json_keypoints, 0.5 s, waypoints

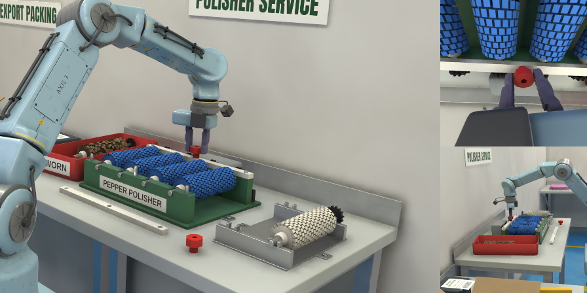R 627 58 98, 1 0 -100, -27 96 0, 30. Camera -361 -811 404, 75 62 -22, 65 -76 7
{"arm": {"points": [625.2, 57.0, 218.3, 633.4, 33.4, 98.3, 619.8, 81.7, 98.4]}}

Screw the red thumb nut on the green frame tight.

{"arm": {"points": [623.9, 56.1, 218.3, 626.0, 46.3, 98.3, 623.5, 67.6, 98.4]}}
